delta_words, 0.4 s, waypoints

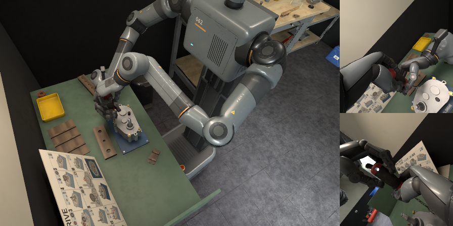R -155 722 496, 84 1 -55, -55 0 -84, 4, tips 17 36 124, 24 57 124, 6 57 125, -14 57 121. L -175 667 511, 0 100 0, 97 0 23, 28, tips 17 -26 124, 25 -68 125, 6 -73 125, -13 -40 67. Base. Camera 1807, 8 82 57, 99 -10 0

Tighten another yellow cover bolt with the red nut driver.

R right 0 close 1t500502499i500500501m500500500r500500500 L right 0 cw 36 close 22t501488497i500506499m500507498r500500498 B500500500
